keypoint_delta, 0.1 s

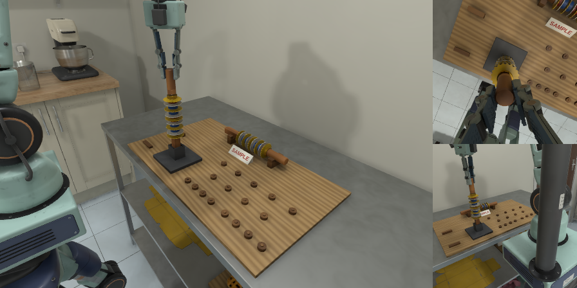R -137 183 743, 0 100 0, 98 0 -19, 26. Base. Camera 510, 0 50 86, 100 -1 0

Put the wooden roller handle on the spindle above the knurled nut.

R500500500490500502510500498 B500500500
